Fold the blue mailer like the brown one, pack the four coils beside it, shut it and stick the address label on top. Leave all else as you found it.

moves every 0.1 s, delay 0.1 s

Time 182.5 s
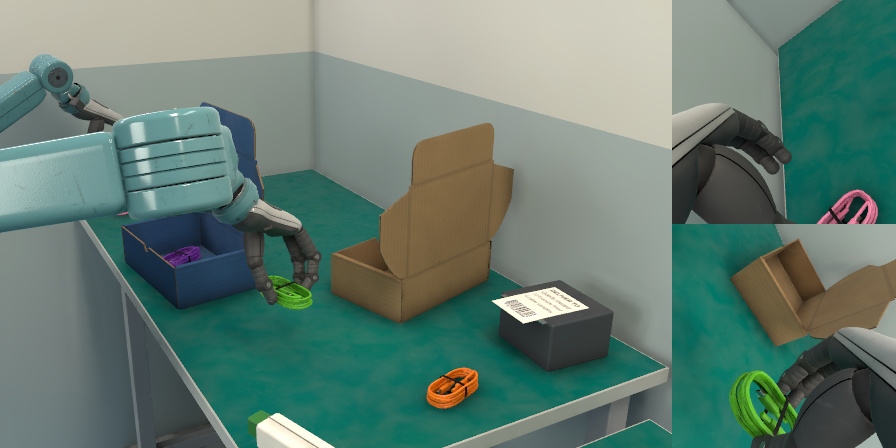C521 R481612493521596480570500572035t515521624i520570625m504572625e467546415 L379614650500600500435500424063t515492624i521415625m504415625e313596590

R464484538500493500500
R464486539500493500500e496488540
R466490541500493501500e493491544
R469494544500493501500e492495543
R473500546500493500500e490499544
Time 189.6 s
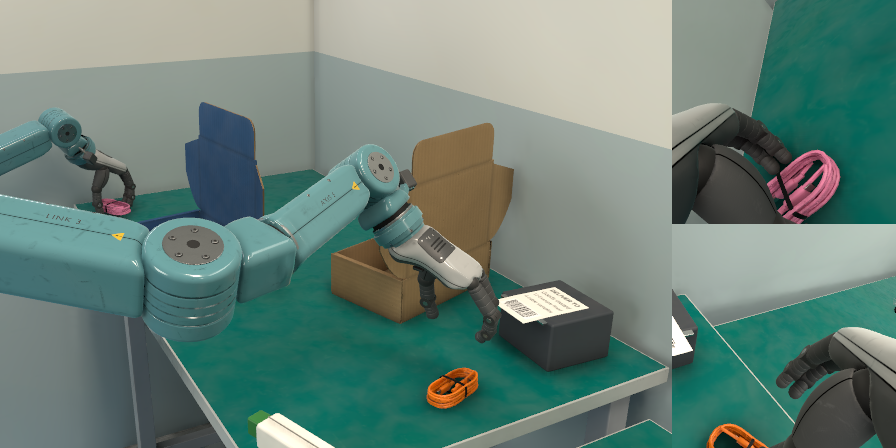C521 R541615470518596523578500438061t515509625i521585626m504585625e467578418 L377640651500600500446500416062t515492624i521415625m504415626e312607582

R500500500 Lt500497500i500503500m500503500
Lt500495500i500505500m500505500
Lt500495500i500505500
Lt500495500i500505500m500505500
Lt500496500i500505500m500505500
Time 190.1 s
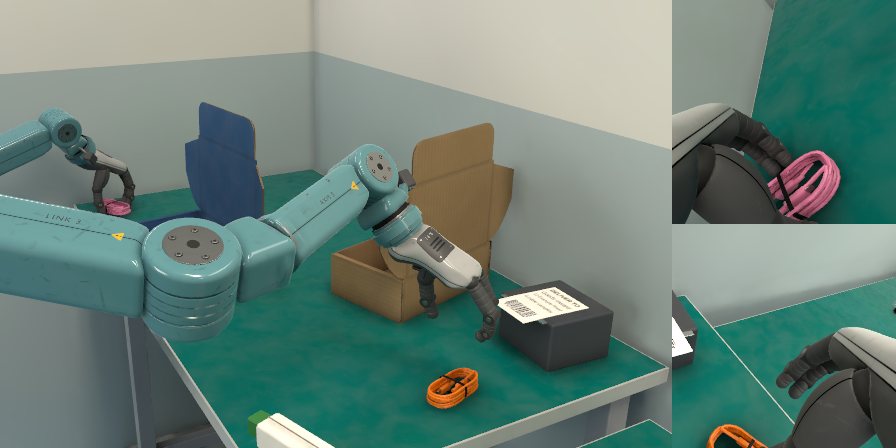C521 R541615470518596523578500438061t515509625i521585626m504585625e467578417 L377640651500600500446500416053t515487624i521420625m504418626e312607582

Lt500496500i500505500m500505500
Lt500496500i500505500m500505500
Lt500496500i500505500m500505500
Lt500496500i500505500m500505500
Lt500496500i500505500m500505500
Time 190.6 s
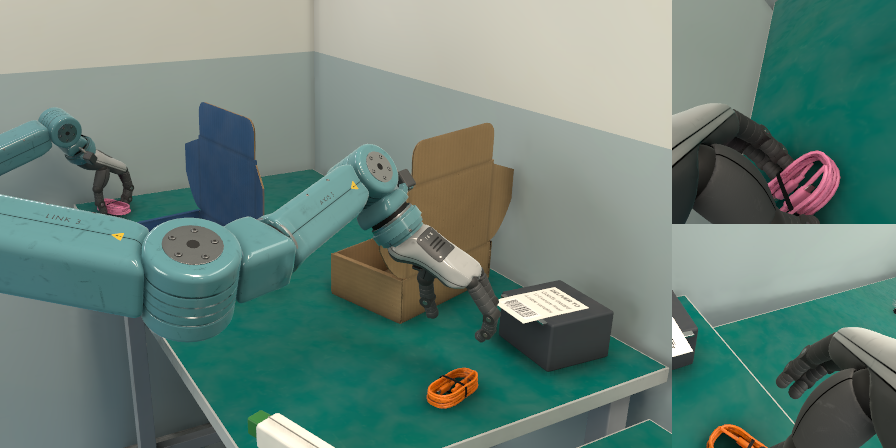C521 R541615470518596523578500438061t515509625i521585626m504585625e467578417 L377640651500600500446500416041t516482624i521428625m504424625e312607582

R500500500 Lt500496500i500505500m500505500
Lt499500500i500501500m500505500
Lm500505500
Lt500498500i500502500m500501500
Lt501489498i500507499m500502499
Lt501482496i500511497m500504498
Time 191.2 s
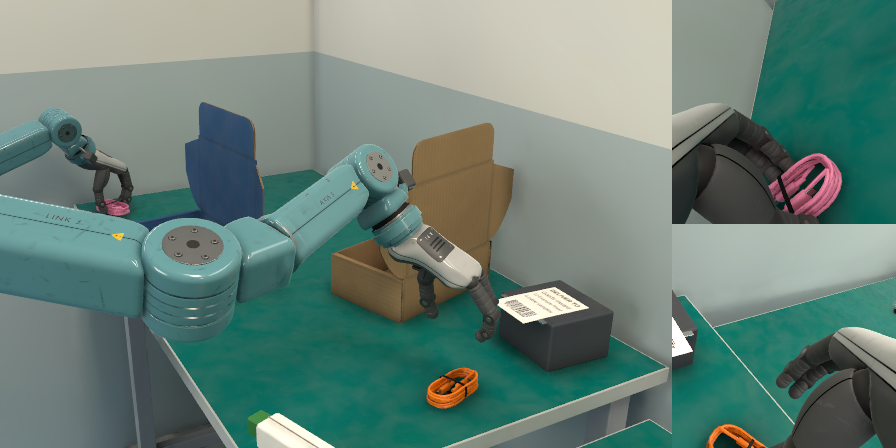C521 R541615470518596523578500438061t515509625i521585626m504585625e467578417 L377640651500600500446500416037t515481625i521430626m504429626e312607583

Lt502478495i499514496m500506498
hold
Li499514497m500507498
hold
hold
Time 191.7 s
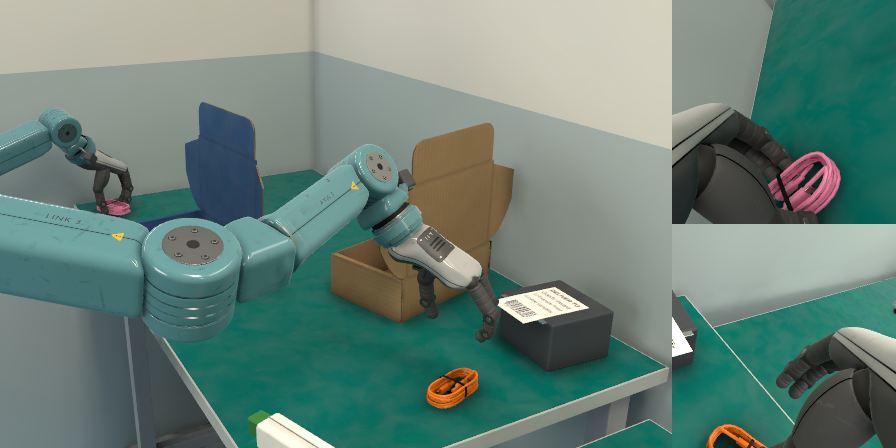C521 R541615470518596523578500438061t515509625i521585626m504585625e467578417 L378640651500600500446500416035t515479624i521430625m504430625e312607582

hold
L500500500
L500494500
L500485500
L500467500
L502455497500502500500
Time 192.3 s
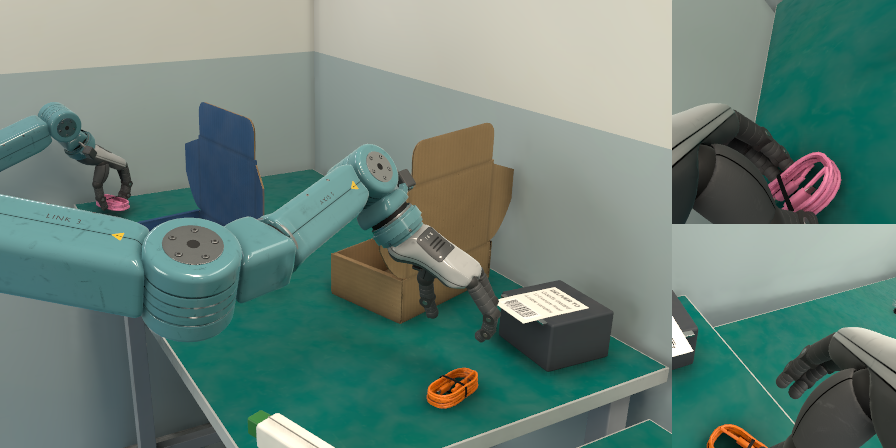C521 R541615470518596523578500438061t515509625i521585626m504585625e467578417 L377636651500600500446500416035t515479624i521430626m504430625e312606583

L507454486500506500500
L513461474500510500500
L517471464500514500500
L520480458499517500500
L522485456499518500500
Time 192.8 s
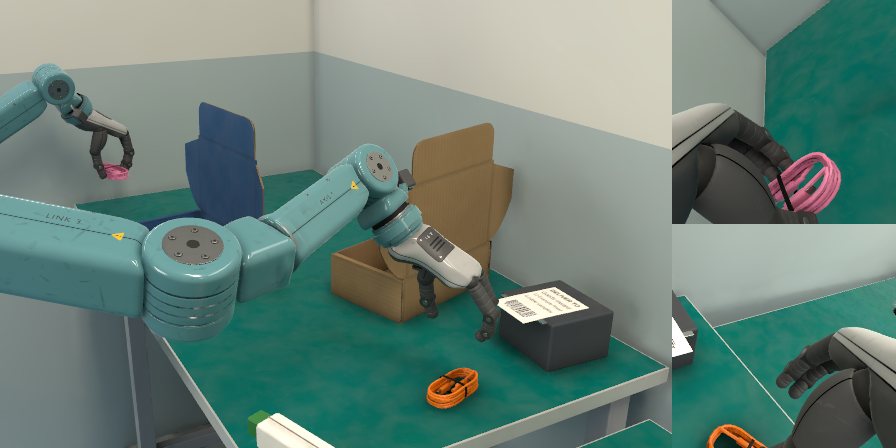C521 R541615470518596523578500438061t515509625i521585626m504585625e467578417 L384615636500600500431500428035t515479624i521430626m504430625e311600587

L522486455499518500500
L522487454499518500500
L522487455499518500500
L523487455500518500500
L524488455500518500500
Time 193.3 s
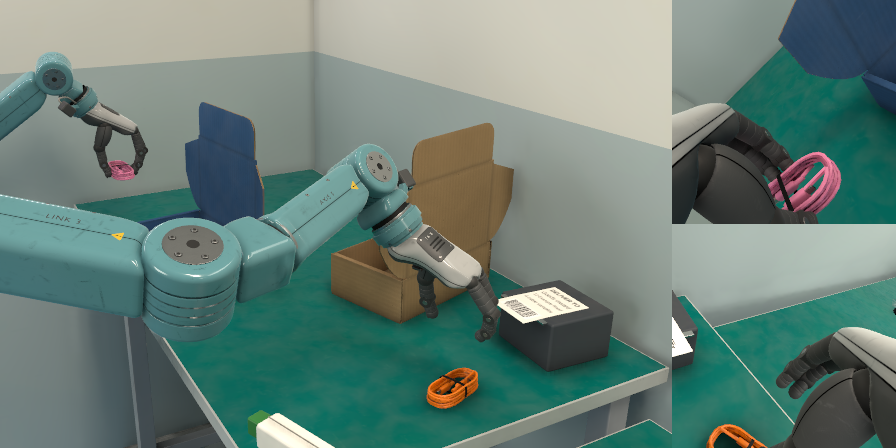C521 R541615470518596523578500438061t515509625i521585626m504585625e467578417 L395609615499600500413499451035t515479624i521430626m504430625e315599588

L526492457499519500500
L528497459499519500500
L532502462499518499500
L534506464499518499500
L537511467499518500500e536511493
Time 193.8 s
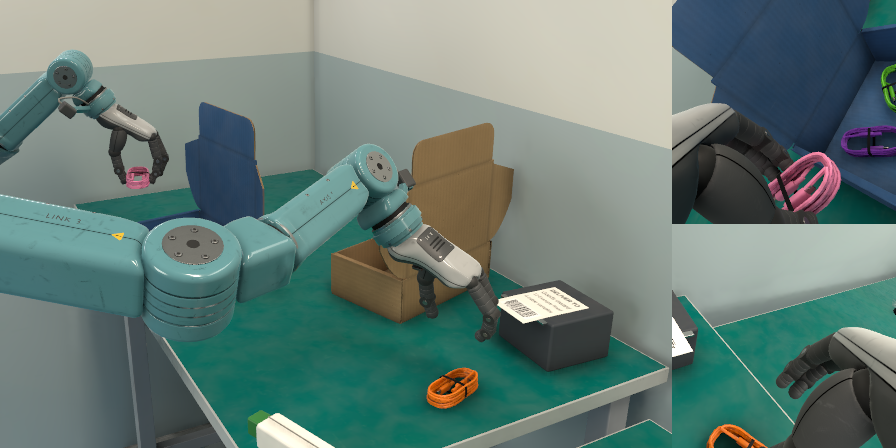C521 R541615470518596523578500438061t515509625i521585626m504585625e467578417 L412607591499600500401499487035t515479624i521430626m504430625e331601589

L539514469500518500500
L540516470500518500500
L537515472500517499500
L523509482500511499500
hold
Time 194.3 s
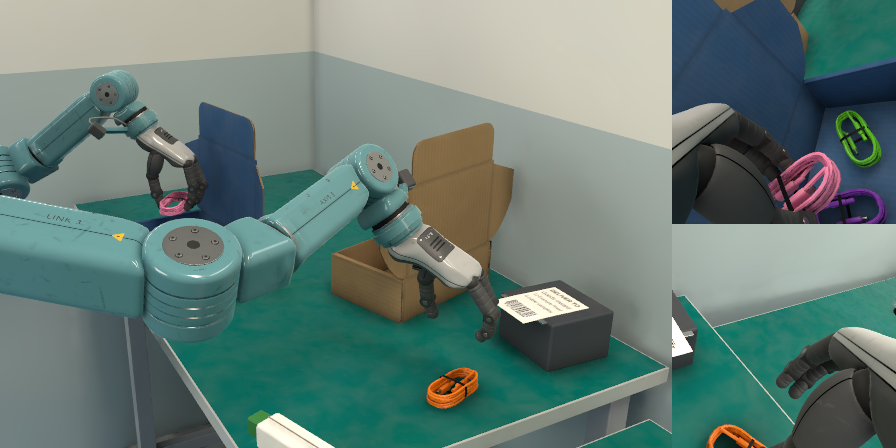C521 R541615470518596523578500438061t515509625i521585626m504585625e467578417 L430614577499600500401499516035t515479624i521430626m504430625e348605584

L500500500
hold
hold
hold
L500522500
L501543500
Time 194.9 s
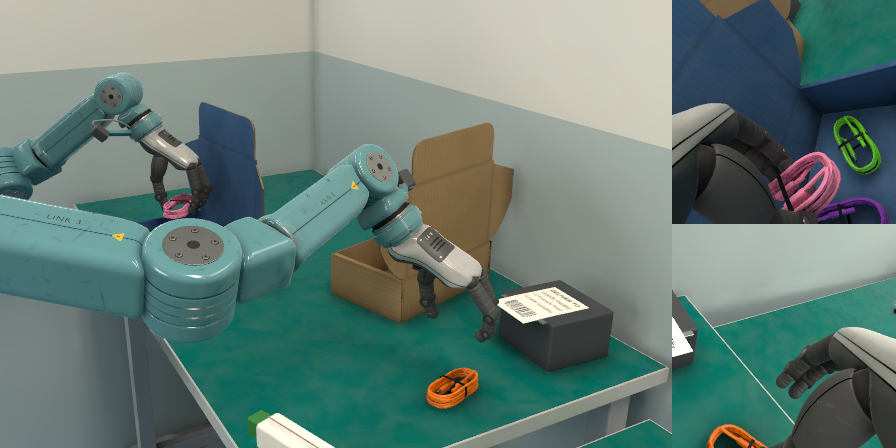C521 R541615470518596523578500438061t515509625i521585626m504585625e467578417 L431614576500600500401500517035t515479624i521430626m504430625e348605584

L501547500
L500537500t501480495i500514496
L500526500
L500516500
L500507500
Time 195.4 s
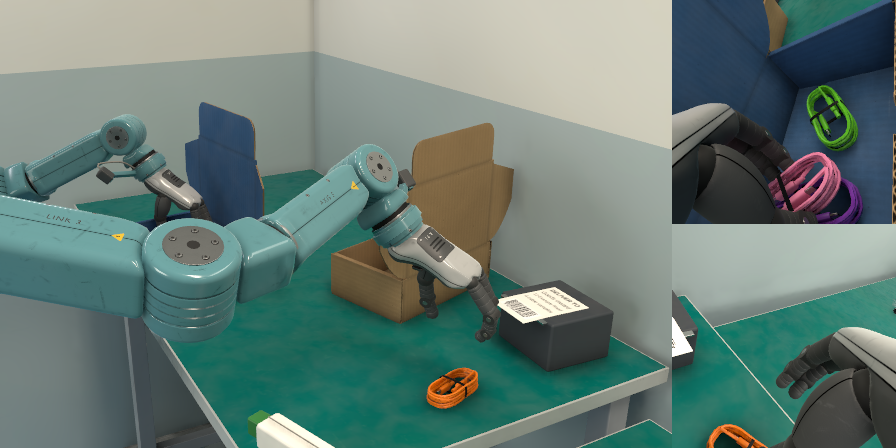C521 R541615470518596523578500438061t515509625i521585626m504585625e467578417 L431634577500600500401500516035t515480624i521431625m504430625e341612580

hold
hold
hold
R500514501500502500500 Lt501484497i499510497m500505498
R500529502500504500500 Lt500495499i500503499m500502499
R501537502500506500500e497512508 Lt500501500i500499500m500499500
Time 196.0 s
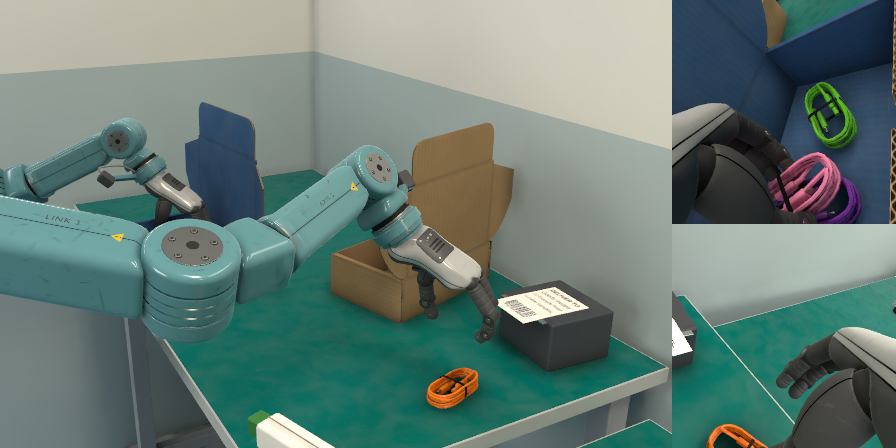C521 R541617470518596523578500437061t515509625i521585626m504585625e467579418 L431634577500600500401500516035t515480624i521431625m504430625e341612580

R500536502500506500500 L499503500t500501500i500499500m500499500
R500535501 L499495500t500502500i500498500m500498500
R500534501 L499483500t500503500i500498500m500498500
R500525500 L500465500t500506500i500493500m500494500
R500515500 L498454502t500508500i500490500m500490500
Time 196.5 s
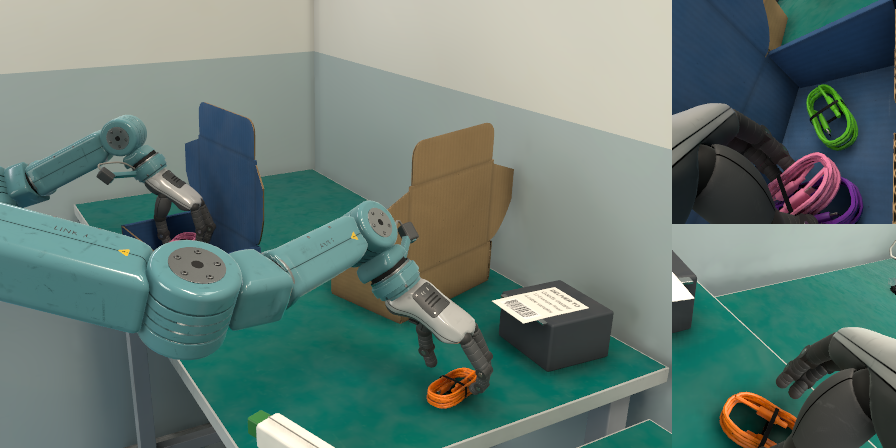C521 R541636471520596521573500432061t515509625i521585626m504585625e465586422 L431632577499600500401499516040t515482624i521428625m504427625e342611581

R499507500 L489457510499498499500t500505500
L478467520499496497500
L468479529499495496500
Rm500500501 L462488533500495496500e459497507
L459493535500494495500
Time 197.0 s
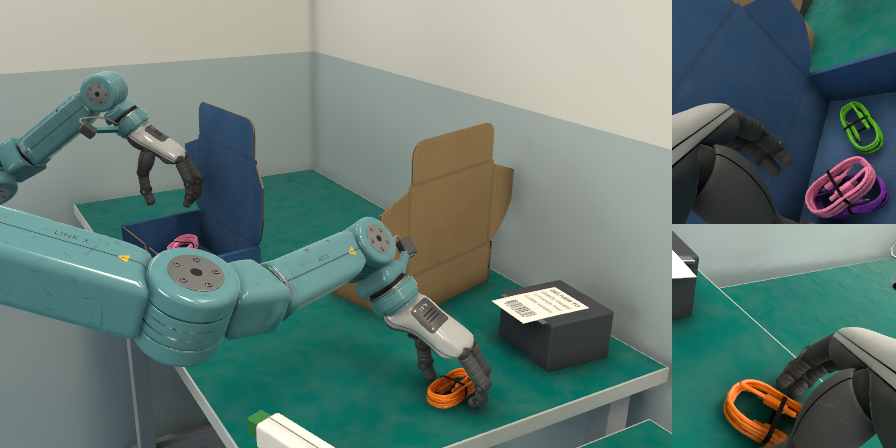C521 R541640471520596521573499432061t515509625i521585626m504585625e465588423 L422613584504600499401504512056t515489624i521418625m504418625e338604587

L459494536500494495500
L460494536499494495500
L463494534499495496500
L476496521500497498500
Rm499500501
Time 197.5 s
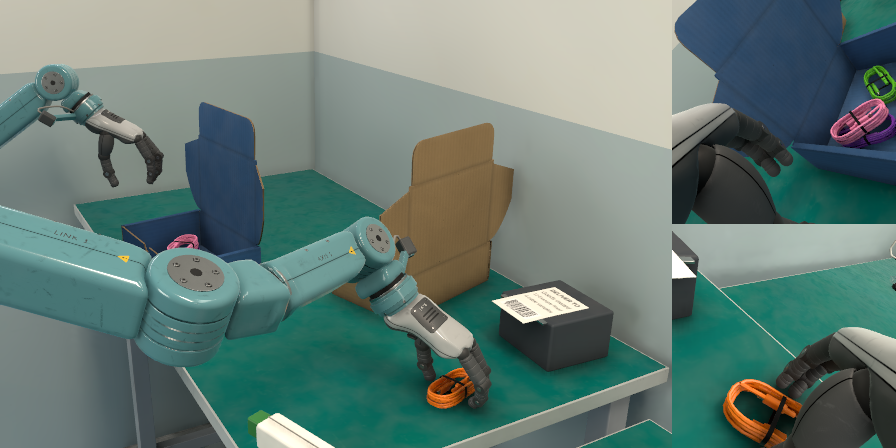C521 R541640471520596521573499432062t515508625i521585626m504585625e465588423 L401609602513599499401513501056t515489624i521418625m504417625e314602587

L500500501
hold
R500503501501500501500t501502500i500498500m500497501
Rt501504500i500496500m500495500
Rm500495500
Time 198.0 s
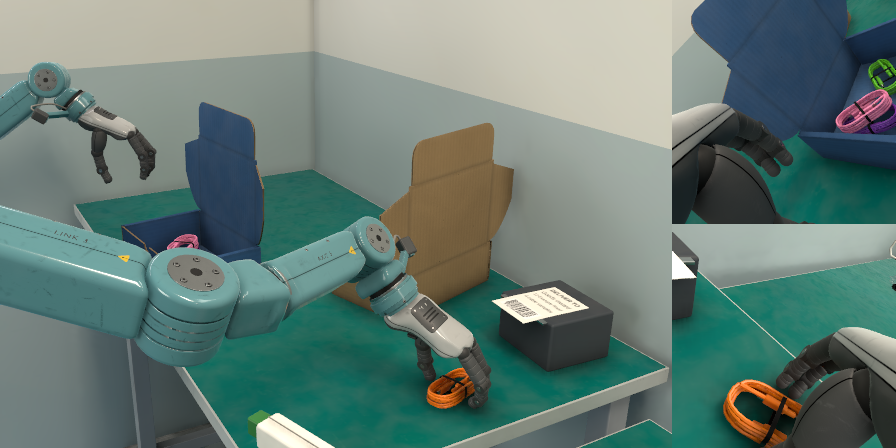C521 R541640471520596521573499432061t515509625i521585626m504585625e465588423 L399609604514599500401514501056t515489624i521418625m504417625e312601587

Rt500504500i500495500m500495500
Rt500504500i500495500m500495500
Rt500504500i500495500m500495500
R499503501t500504500i500494500m500495500
Rt500504500i500494500m500495500
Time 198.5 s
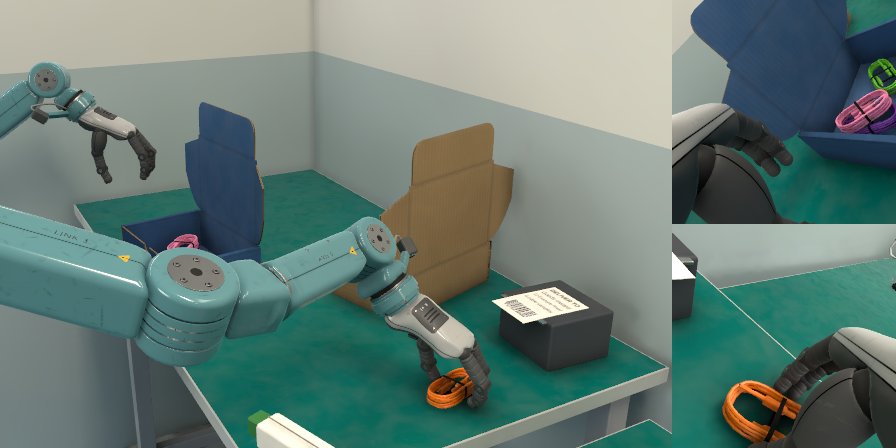C521 R541640471520596521573499432049t515515625i521577626m504582625e465588423 L399609604513599500401513501056t515489624i521418625m504417625e312601587

Rt500504500i500494500
Rt500504500i500494500m499495500
Rt500504500i500494500
Rt500500499i500499499m499495500
Rm500495500
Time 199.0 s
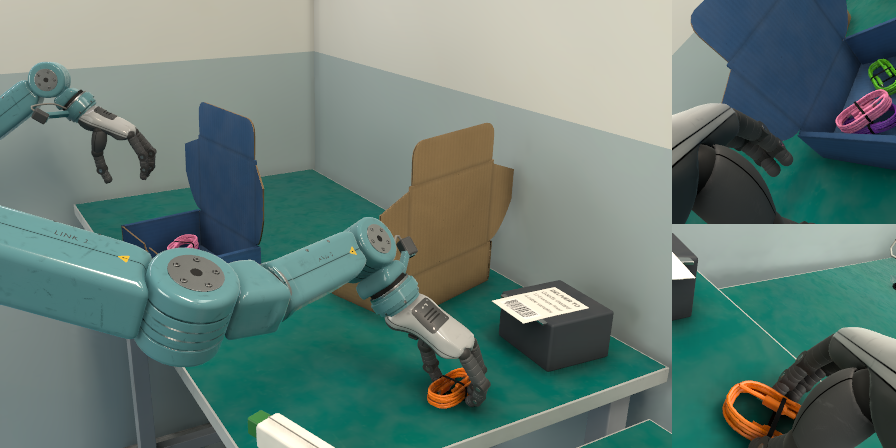C521 R541640471520596521573499432041t515518625i521570626m504579625e465588423 L399609604513599500401513501056t515489624i521418625m504417625e312601587

Rm500495500
Rm500495500
Ri500501500m500495500
Rm500495500
Rm500495500
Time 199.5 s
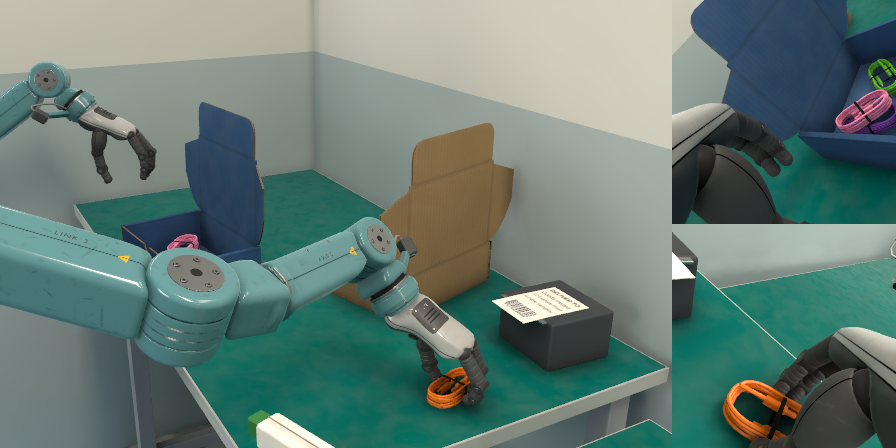C521 R541640471520596521573500432040t515518624i521571625m504574625e465588423 L399609604513599500401513501056t515489624i521418625m504417625e312601587

hold
Rm500496500
Rm500496500
Rm500496500
Rm499496500
Rt500504500i500498500m499500500
